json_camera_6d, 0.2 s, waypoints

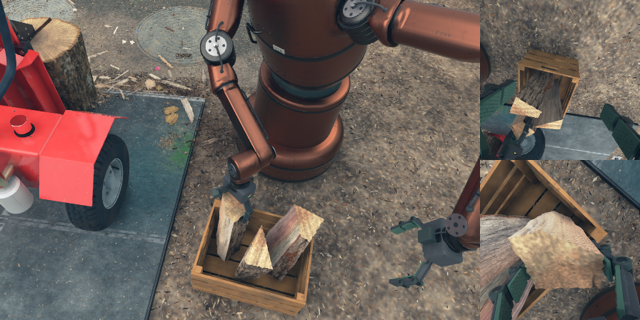R -16 170 1218, -9 59 81, -69 -62 37, 95. L 417 261 947, -41 43 80, -27 78 -56, 138. Camera 1416, 7 -57 -82
{"right": {"position": [-0.016, 0.170, 1.218], "rotation": [-0.719, 0.520, -0.461, -0.689, -0.621, 0.374], "gripper": 0.095}, "left": {"position": [0.417, 0.261, 0.947], "rotation": [0.871, 0.446, 0.206, -0.268, 0.783, -0.561], "gripper": 0.138}}

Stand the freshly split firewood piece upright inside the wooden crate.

{"right": {"position": [-0.026, 0.172, 1.220], "rotation": [-0.719, 0.514, -0.468, -0.690, -0.607, 0.394], "gripper": 0.086}, "left": {"position": [0.417, 0.260, 0.947], "rotation": [0.871, 0.446, 0.206, -0.267, 0.782, -0.563], "gripper": 0.138}}
